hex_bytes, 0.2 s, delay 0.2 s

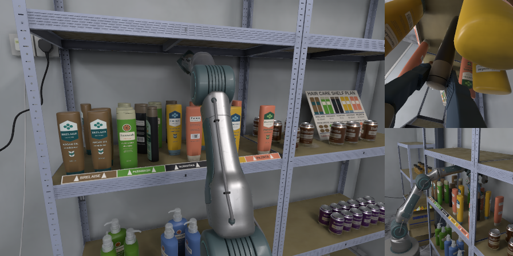R 145 108 982, 66 73 19, -28 0 96, 39. Base. Camera 1333, 0 22 98, 100 -1 0

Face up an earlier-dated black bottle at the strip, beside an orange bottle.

81A8087E3800800800AB18007EF800
